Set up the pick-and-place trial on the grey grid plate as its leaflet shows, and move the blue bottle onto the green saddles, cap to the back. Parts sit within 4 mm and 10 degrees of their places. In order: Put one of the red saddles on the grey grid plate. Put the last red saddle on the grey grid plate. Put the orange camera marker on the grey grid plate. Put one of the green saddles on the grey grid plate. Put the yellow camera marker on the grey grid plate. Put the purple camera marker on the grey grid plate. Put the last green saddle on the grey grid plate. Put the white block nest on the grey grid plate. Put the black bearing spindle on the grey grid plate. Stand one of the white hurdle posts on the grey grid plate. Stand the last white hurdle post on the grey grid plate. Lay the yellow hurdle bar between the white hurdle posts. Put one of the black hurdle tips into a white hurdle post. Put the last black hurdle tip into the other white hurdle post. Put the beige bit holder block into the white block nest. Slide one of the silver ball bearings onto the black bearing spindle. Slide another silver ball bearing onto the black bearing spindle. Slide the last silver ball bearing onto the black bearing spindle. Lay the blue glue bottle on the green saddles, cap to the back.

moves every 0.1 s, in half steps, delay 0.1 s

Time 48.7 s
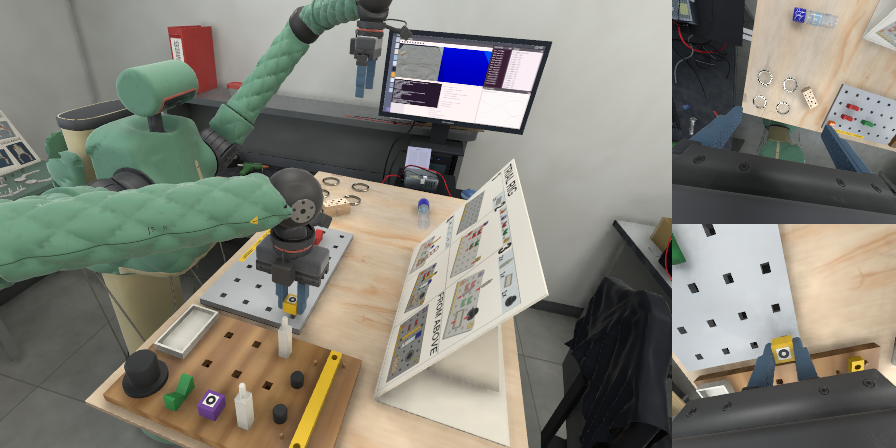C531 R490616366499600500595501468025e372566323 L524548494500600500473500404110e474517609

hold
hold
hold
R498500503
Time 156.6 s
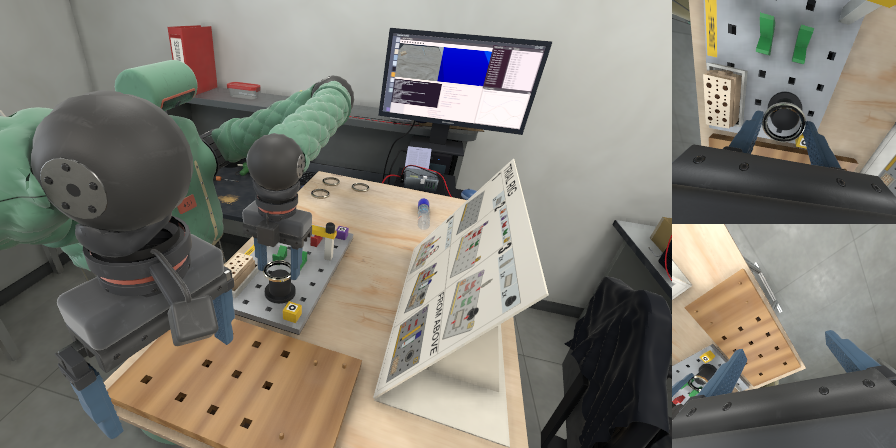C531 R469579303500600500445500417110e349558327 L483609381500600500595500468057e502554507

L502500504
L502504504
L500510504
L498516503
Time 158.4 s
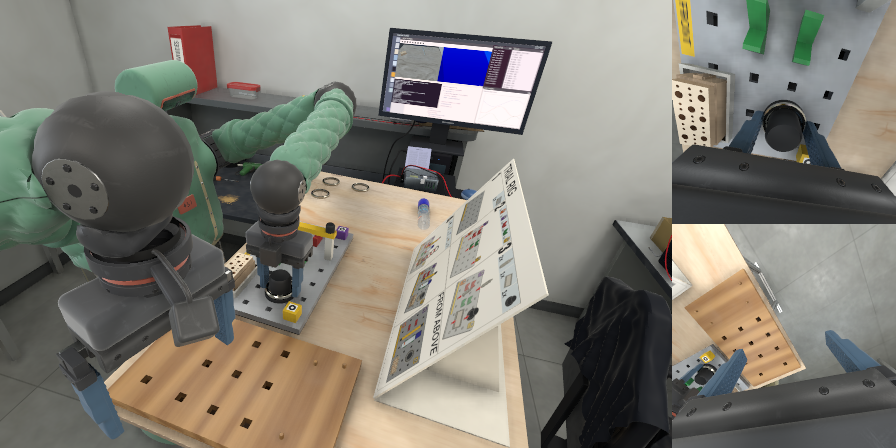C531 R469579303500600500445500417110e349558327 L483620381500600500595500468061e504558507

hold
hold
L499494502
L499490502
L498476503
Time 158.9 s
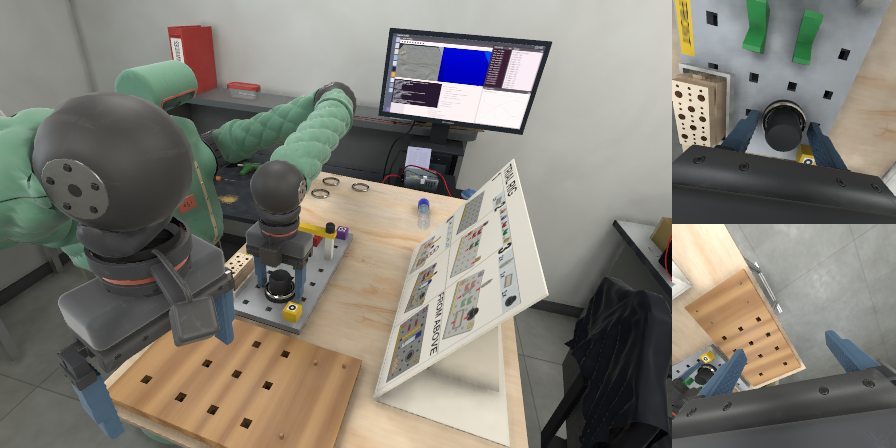C531 R469579303500600500445500417110e349558327 L483619381500600500595500468068e504558507

L498452506
L500428514
L501412529
L504412550500500500510
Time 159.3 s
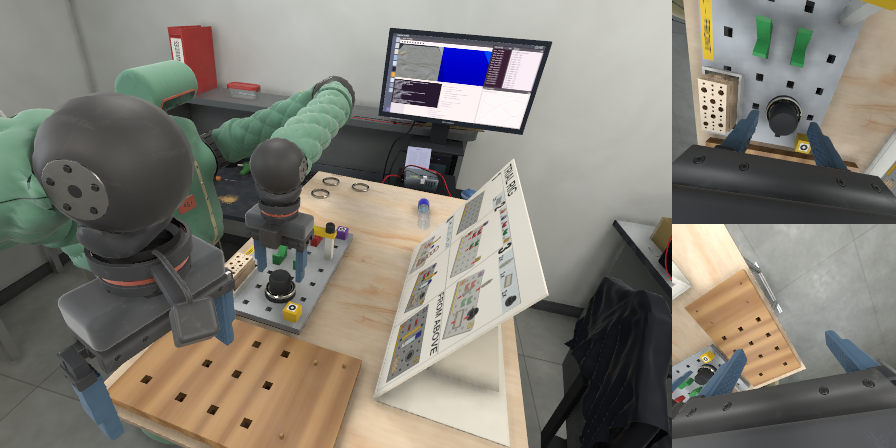C531 R469579303500600500445500417110e349558327 L483608383500600500595500468068e502554508

L509428572
L512446593e516478569
L511472602e522486578
L513488607e527498581
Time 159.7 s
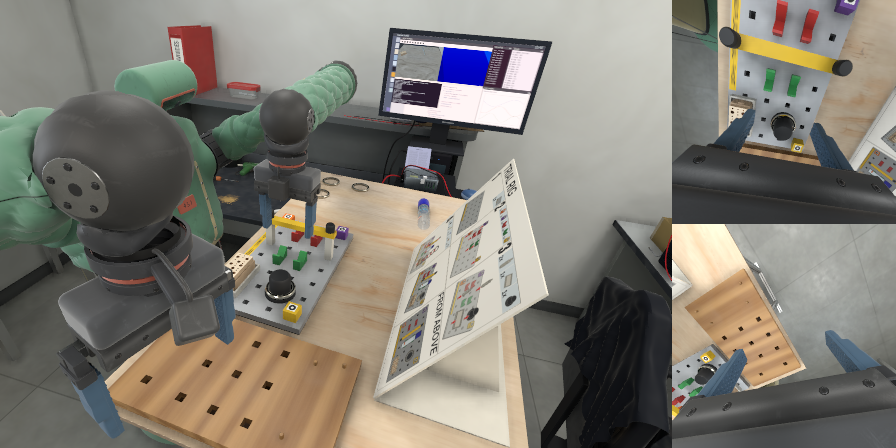C531 R469579303500600500445500417110e349558327 L486594399500600500595500468078e504547522

L512500609e528506586
L512504609e526510590
L512504609e523512590
L512504612e521514591
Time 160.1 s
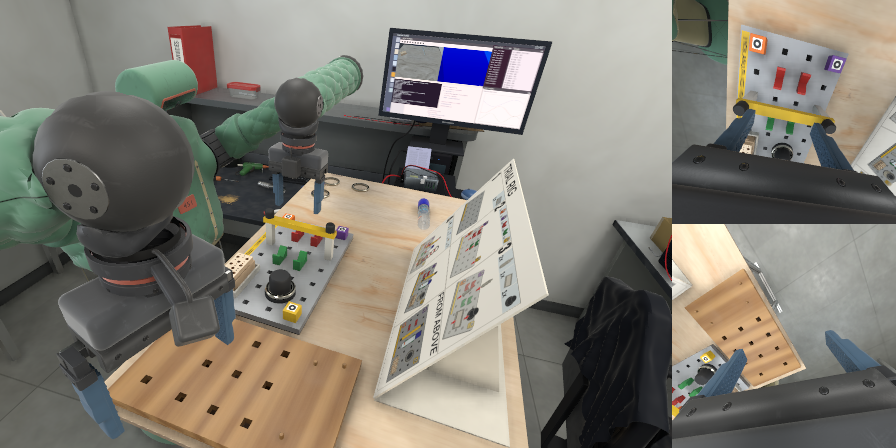C531 R469579303500600500445500417110e349558327 L488595422500600499595500468078e509545544

L512504612e517516593
L513504610e513518591
L513504610e511520592
L512504612e506522596
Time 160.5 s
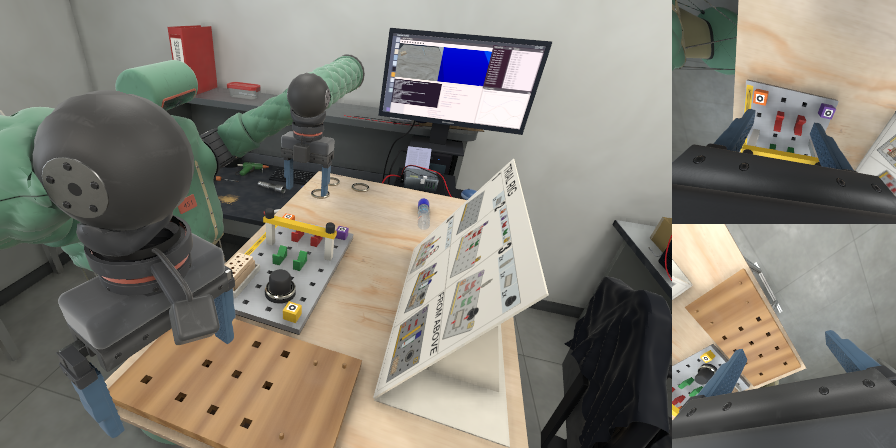C531 R469579303500600500445500417110e349559327 L492596448500600500595500468078e512548573

L512504609e501524595
L512504609e499526596
L513502607e495528594
L512508609e491532596
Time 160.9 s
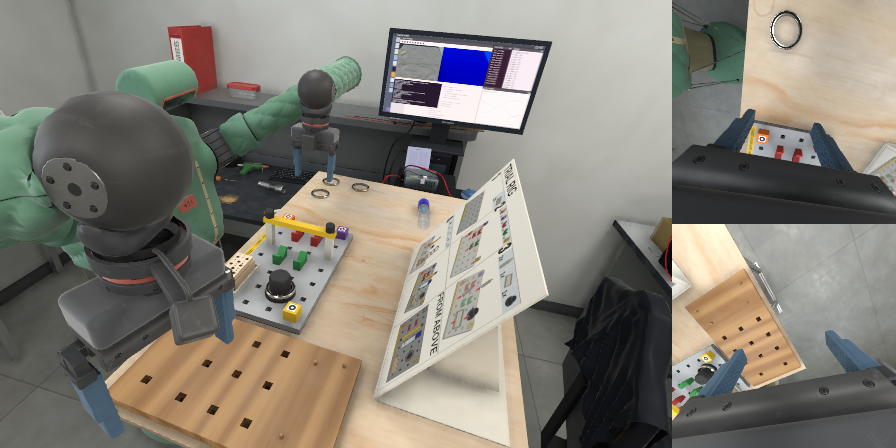C531 R469579303500600500445500417110e349559327 L494597468500600500595500468078e512551591

L512516605e491538593
L512532597e491542586
L509552586
L505562563
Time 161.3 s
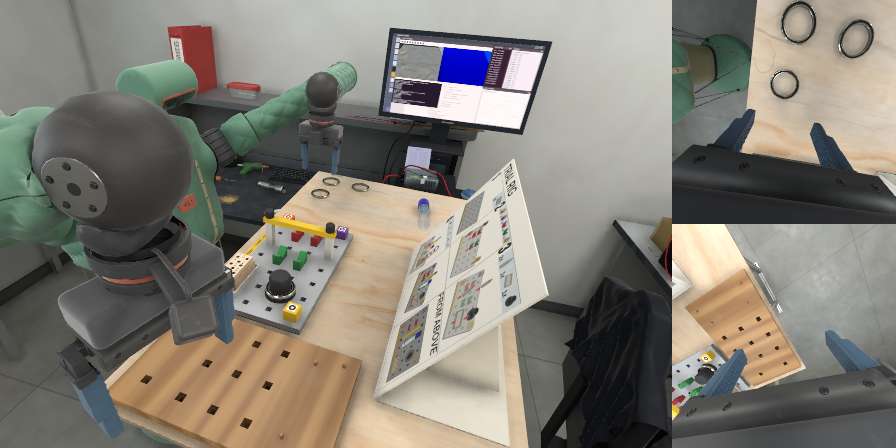C531 R469579303500600500445500417110e349559327 L497603490500600500595500467078e508559614

L503564533
L500548512
L498526503
L498510503
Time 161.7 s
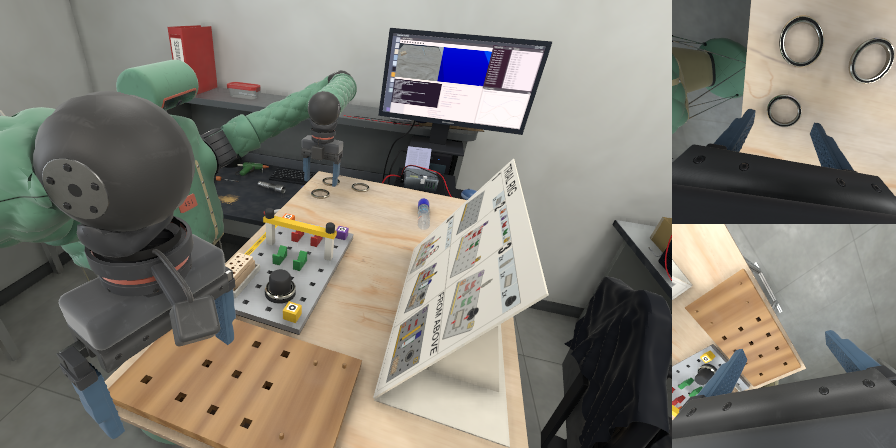C531 R469579303500600500445500417110e349559327 L498616496500600500595500468078e509568622

Le503500495
hold
hold
hold
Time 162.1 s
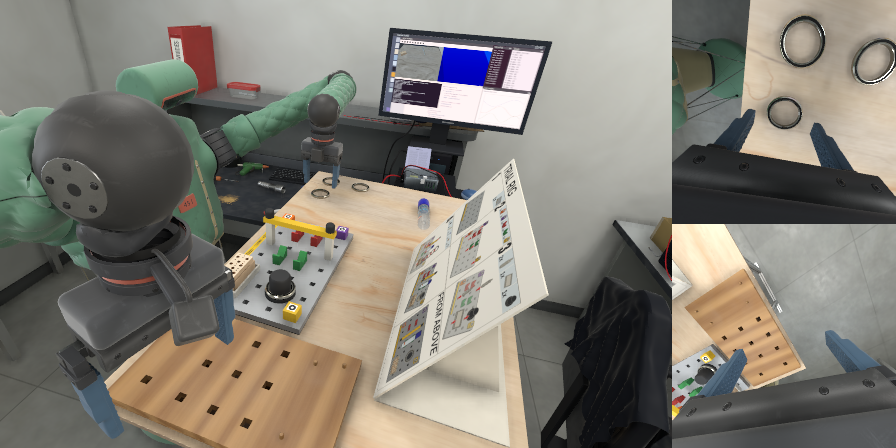C531 R469579303500600500445500417110e349559327 L498617497500600500595500468078e508567622

L499502502
L499512502
L499526502
L500538504
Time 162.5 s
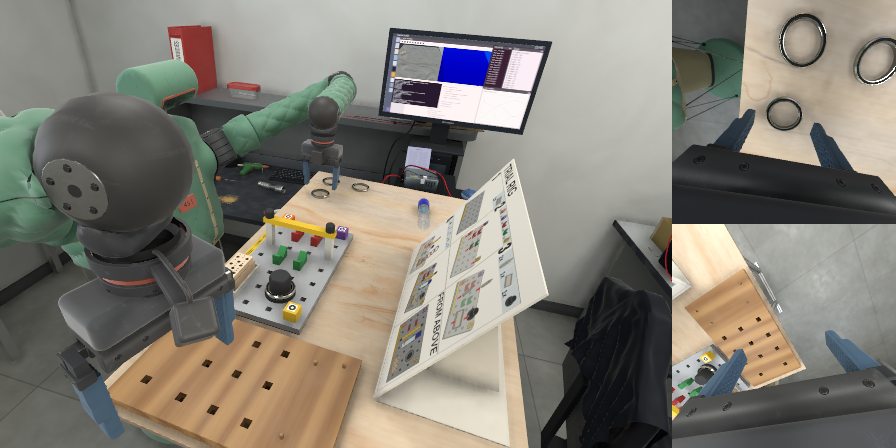C531 R469579303500600500445500417110e349559327 L498619496500600500595500468078e509568622

L500532504
L498518503
hold
L499500502
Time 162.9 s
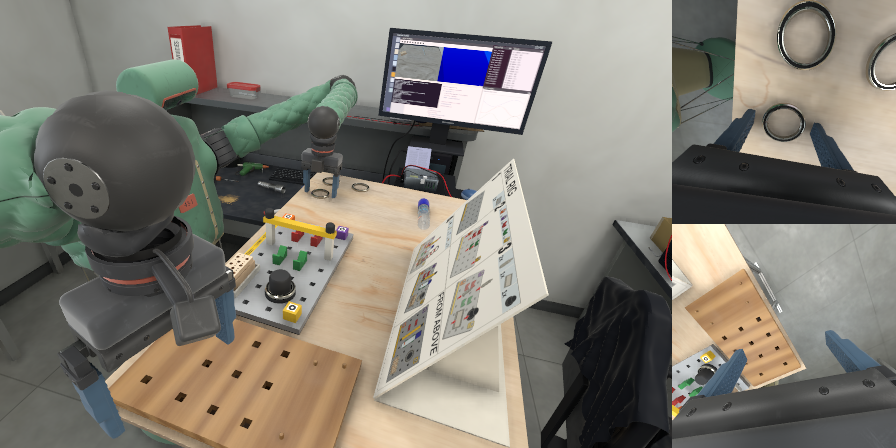C531 R469579303500600500445500417110e349559327 L498625497500600500595500468078e510572622

L499498502498498499468
hold
L498498503500500500500
hold
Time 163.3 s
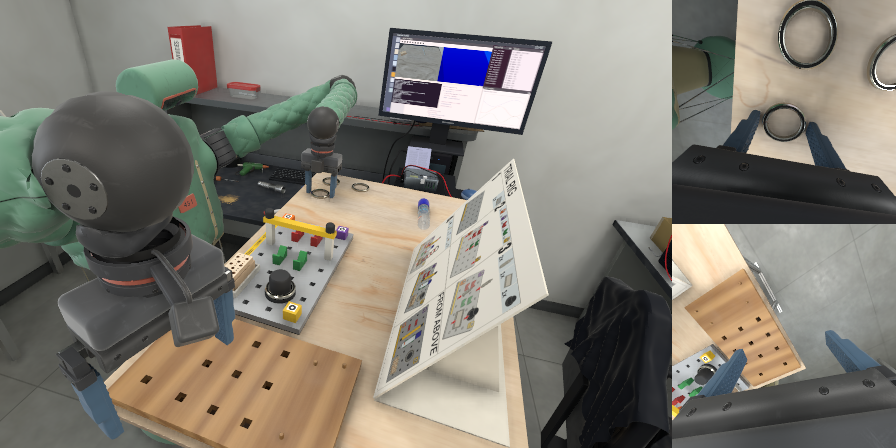C531 R469579303500600500445500417110e349559327 L498625496500600500595500468057e510572622

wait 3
L499494502
L499486502
L498466496e499482487
L495450485e499470476
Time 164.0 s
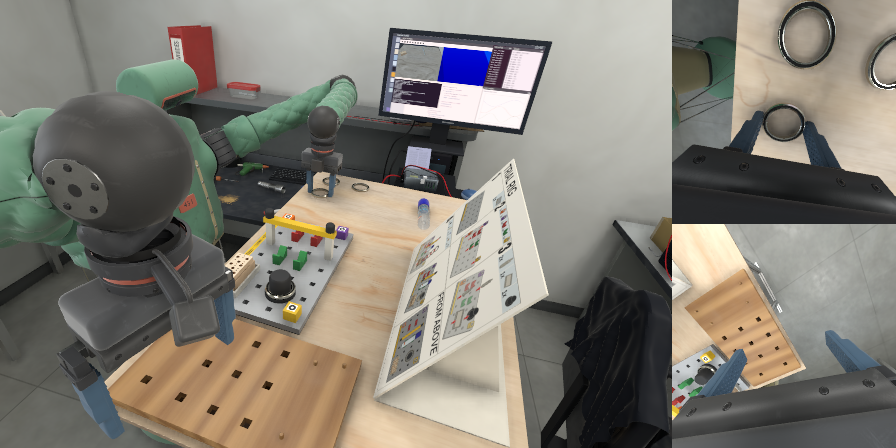C531 R469579303500600500445500417110e349559327 L498624496500600500595500468057e510571622

L492440457
L488440429
L487452409e522460398
L486464402e521464392
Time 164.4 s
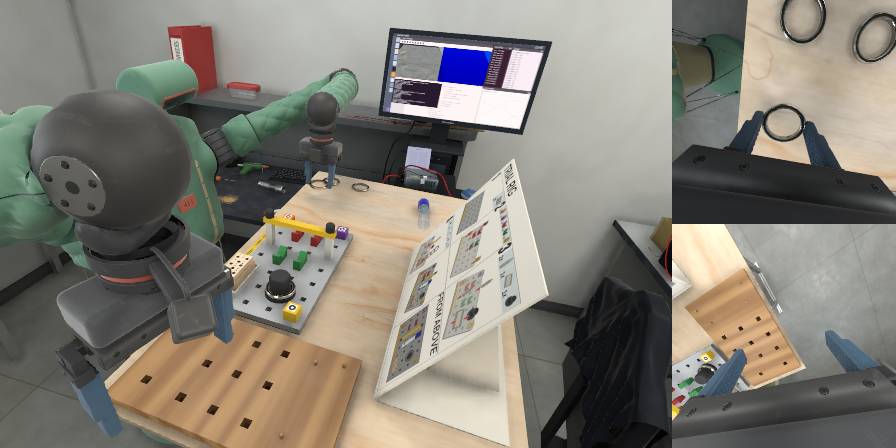C531 R469579303500600500445500417110e349559327 L497612487500600500595500468057e511563612

L483472399e520472390
L483476399e517476388
L482478397e513478383
L484478398e507482384
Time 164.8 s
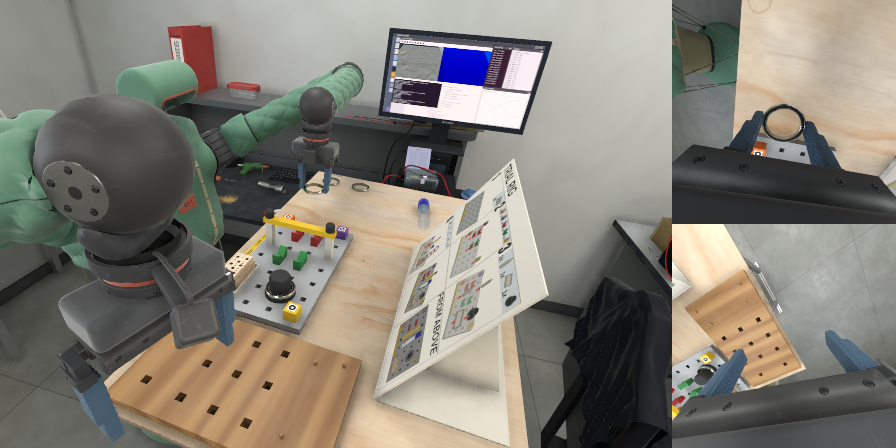C531 R469579303500600500445500417110e349559327 L494606461500600501595500468057e515553583

L484478398e503486386
L484478395e498488383
L484478398e494490385
L484478398e490494385
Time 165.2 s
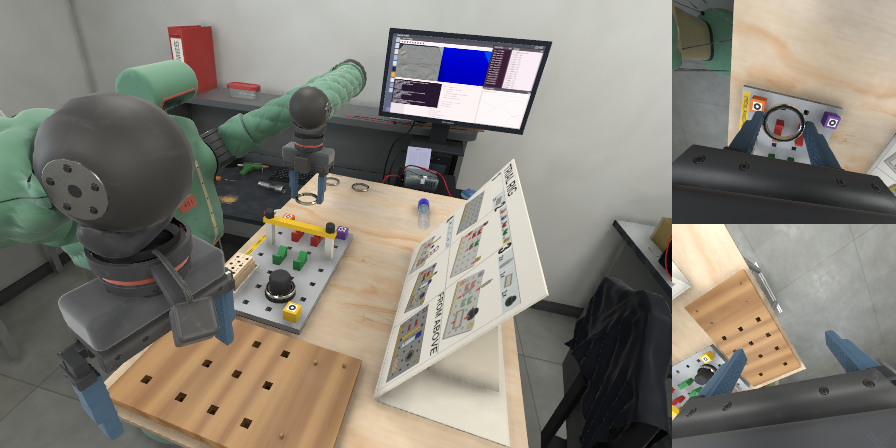C531 R469579303500600500445500417110e349559327 L491602441500600501595500468057e514550565

L484476398e484496386
L485478396e481498384
L484478398e477500386
L484478395e472504383
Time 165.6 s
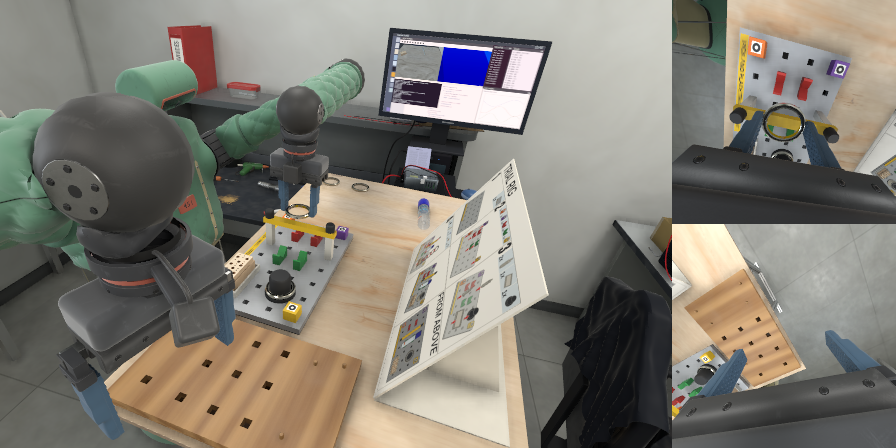C531 R469579303500600500445500417110e349558327 L488597414500600501595500468057e509547536

L484484398e470510386
L485494396e467516384
L487516404e470526391
L487538416e476536402
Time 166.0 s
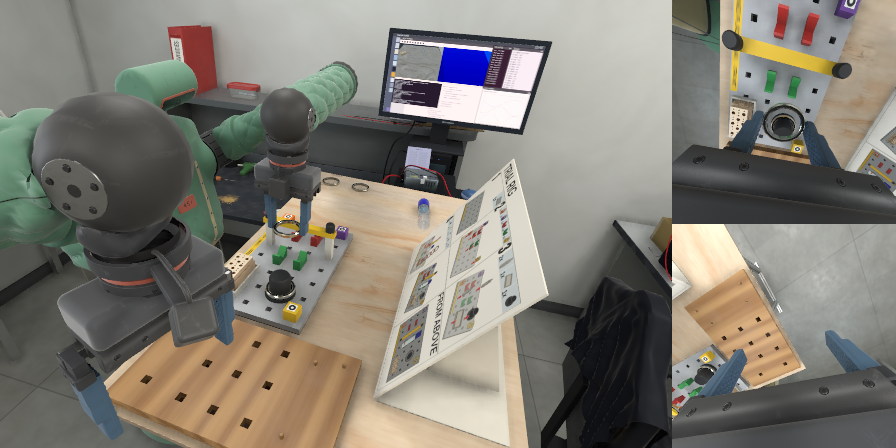C531 R469579303500600500445500417110e349558327 L485595394500600501595500468057e503547520

L491554447e491540433
L497556479e503538462
L499540497e507530478
L500518504
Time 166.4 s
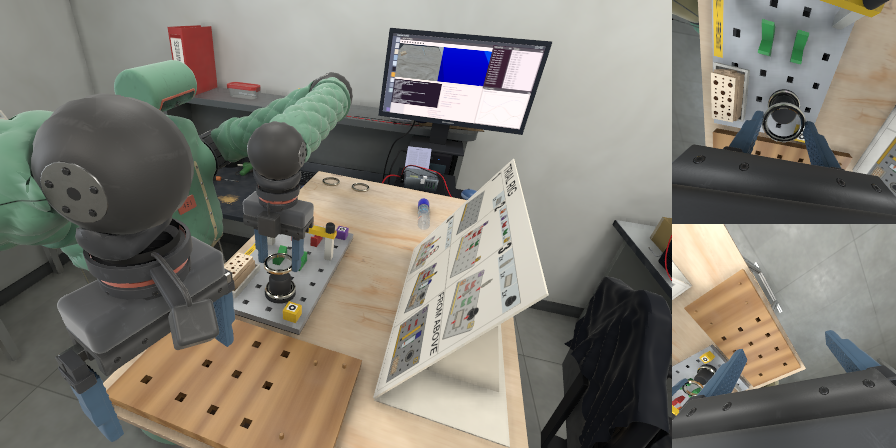C531 R469579303500600500445500417110e349558327 L483607381500600500595500468057e501554507

hold
hold
L497498501
hold
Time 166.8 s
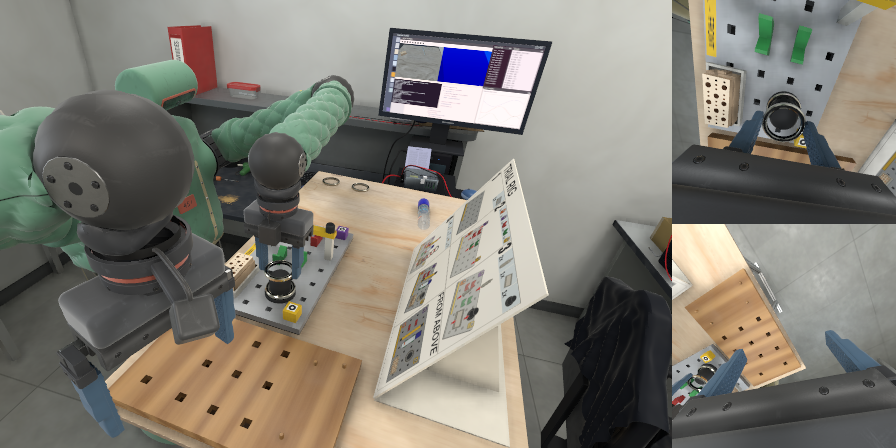C531 R469579303500600500445500417110e349558327 L483608381500600500595500468057e502554507

L500498504
L500498507
L498502506
L498510503500502500500
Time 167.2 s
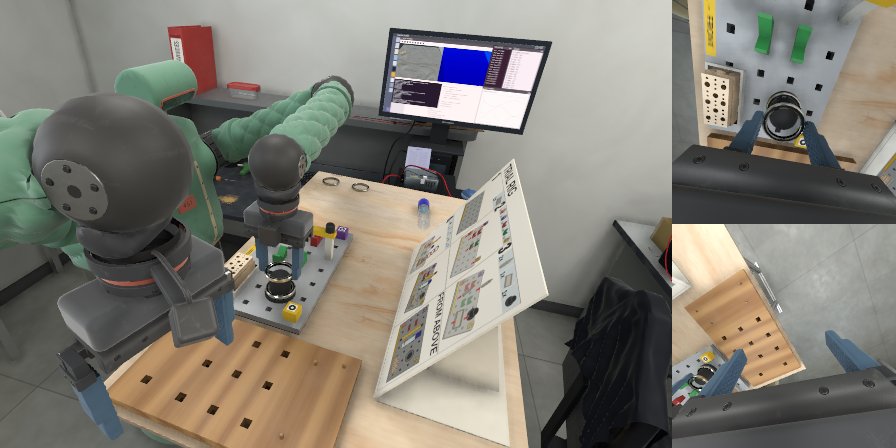C531 R469579303500600500445500417110e349558327 L483609381500600500595500468057e502554507

L498516503
L498516503
L498516503
L498516503
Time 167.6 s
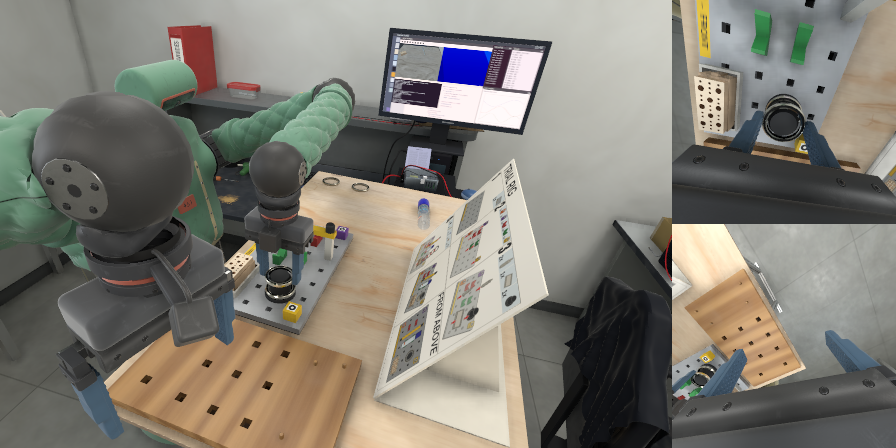C531 R469579303500600500445500417110e349558327 L483612381500600500595500467057e503556507

L498516503
L498516503
L499514502
L499508502
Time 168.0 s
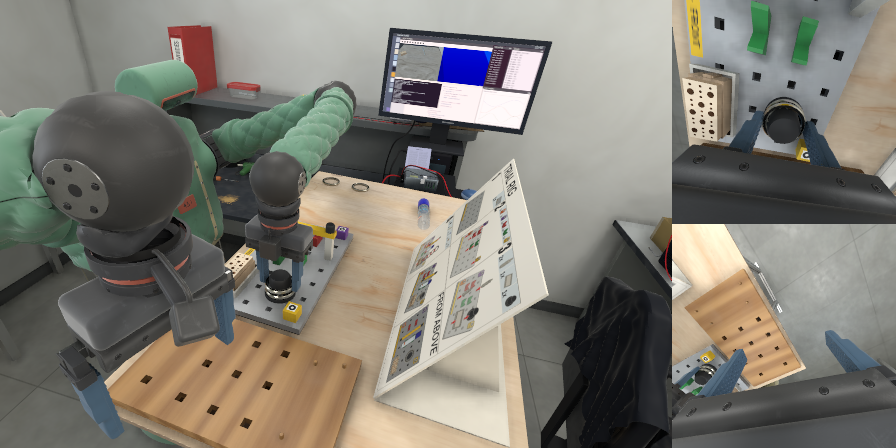C531 R469579303500600500445500417110e349558327 L483617381500600500595500467057e504557507

hold
hold
L498496503
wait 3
L498498503500500500511
hold
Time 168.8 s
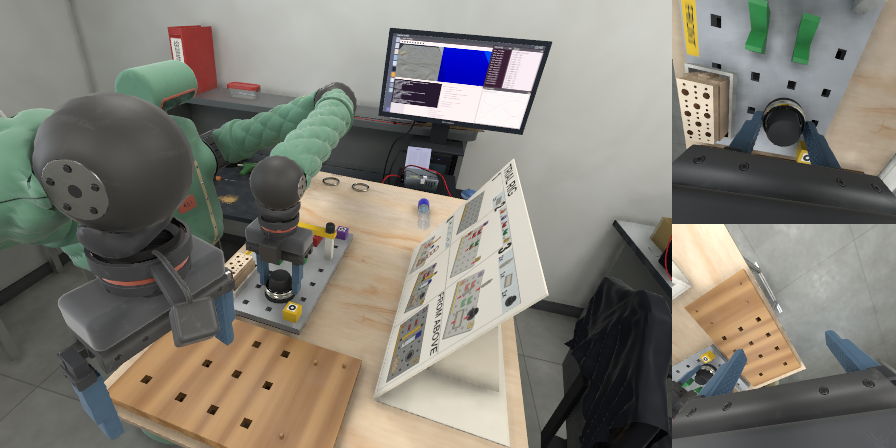C531 R469579303500600500445500417110e349558327 L483618381500600500595500467057e504558507

hold
hold
L498494503
L500492504
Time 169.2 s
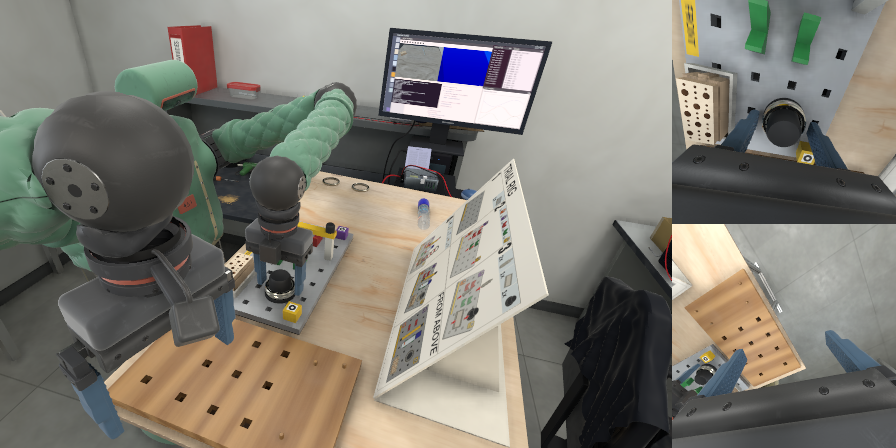C531 R469579303500600500445500417110e349558327 L483618381500600500595500467068e504558507

L500480504
L498456506
L499430513
L503412528
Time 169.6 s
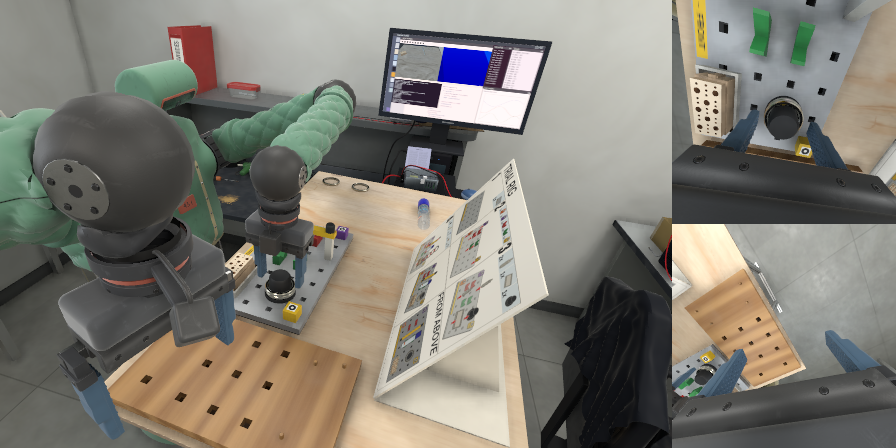C531 R469579303500600500445500417110e349558327 L483612382500600500595500467068e503556507

L507414549500500500510
L511428576
L515454597e520482574
L517482608e528494584
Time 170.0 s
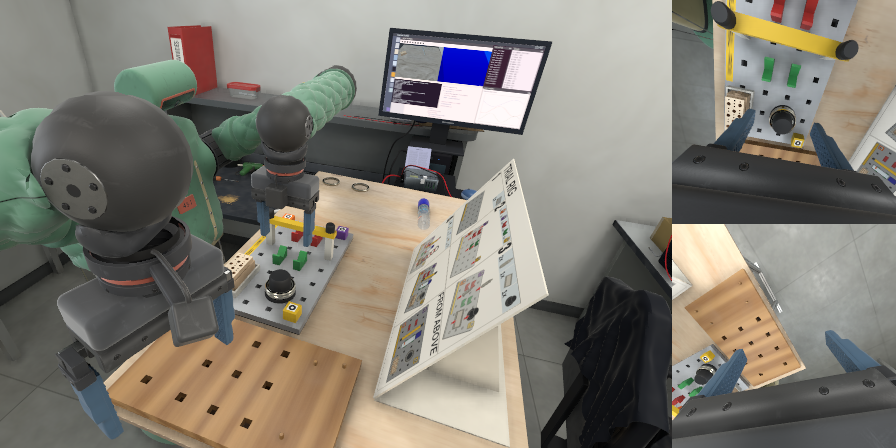C531 R469579303500600500445500417110e349558327 L485596394500600500594500467078e504549518

L518498611e532504589
L516510609e532512589
L515514607e528514586
L516516609e527518593
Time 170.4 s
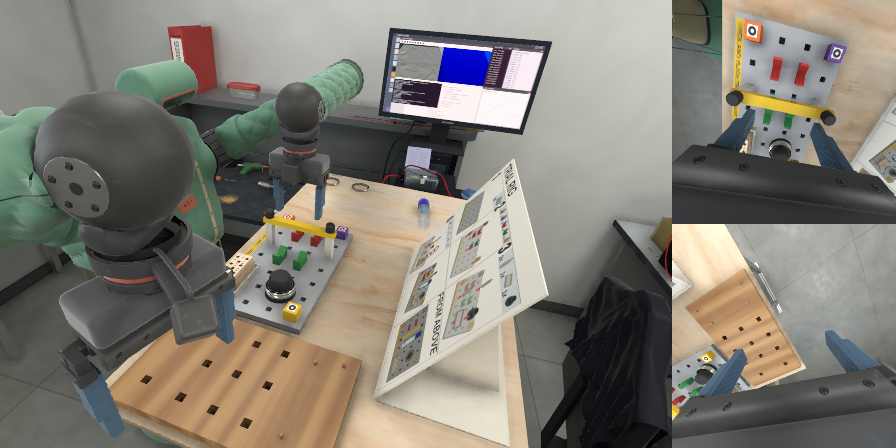C531 R469579303500600500445500417110e349558327 L489596417500600500594500467078e510547540

L517514612e523520595
L516514609e518522592
L516514609e516524595
L516514609e511526595
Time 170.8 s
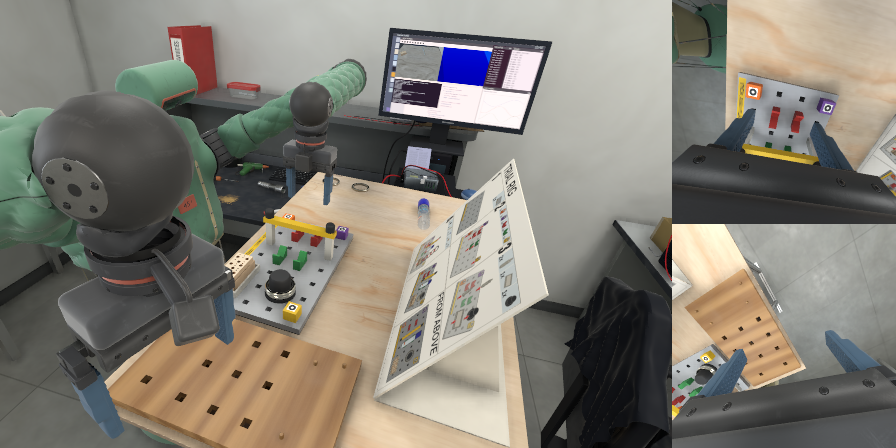C531 R469579303500600500445500417110e349559327 L493600441500600500594500467078e514550563

L516514609e506526596
L517514608e503528596
L516514609e499532599
L516514609e495534598
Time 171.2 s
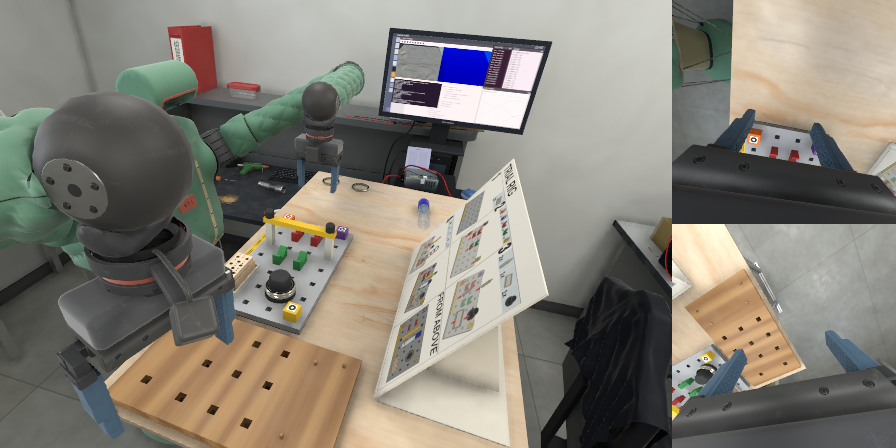C531 R469579303500600500445500417110e349559327 L498604467500600500594500467078e514556593

L518514611e489536600
L517512608e486536597
L515514607e481540597
L516514609e476542598
